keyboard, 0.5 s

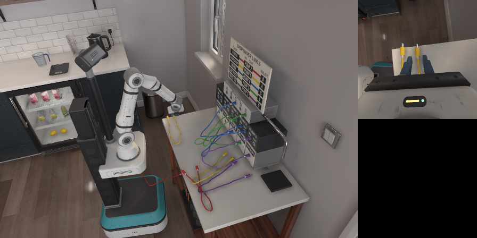R -99 1161 1502, -13 86 50, 97 1 24, 28. Base. Camera 1997, -4 63 78, 100 6 0

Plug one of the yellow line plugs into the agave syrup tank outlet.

> a5 f31 w18
